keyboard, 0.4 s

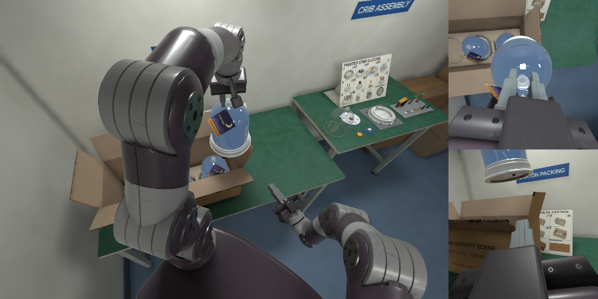R 189 726 372, -58 -27 77, 81 -9 58, 0. L 13 402 503, 4 94 33, 100 -6 5, 22. Base. Head 35 52. Camera 1054, 0 79 61, 100 0 0

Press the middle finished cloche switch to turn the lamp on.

R> a6 f44 s13 k15 q3 l6 L> a106 f20 w8 q15 j1 x10
